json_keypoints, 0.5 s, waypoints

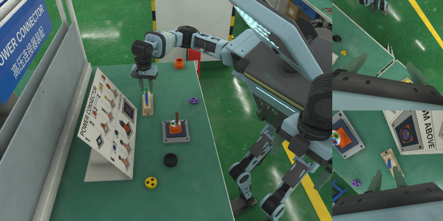R 429 -498 141, -1 1 -100, 72 -70 -1, 33. L 430 257 374, 0 0 -100, 0 100 0, 110. Base. Camera 882 422 898, -39 -64 -66, -84 54 -3
{"right": {"points": [429.2, -498.7, 261.4, 409.5, -479.4, 141.7, 447.5, -516.2, 141.2]}, "left": {"points": [430.4, 256.8, 494.5, 430.4, 321.7, 374.4, 430.6, 191.7, 374.5]}, "base": [0.0, 0.0, 0.000]}

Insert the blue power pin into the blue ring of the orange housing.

{"right": {"points": [435.0, -501.7, 209.7, 415.7, -481.6, 90.1, 453.8, -518.3, 89.4]}, "left": {"points": [430.4, 256.7, 494.4, 430.5, 321.5, 374.3, 430.6, 191.5, 374.5]}, "base": [-0.1, 0.0, 0.000]}
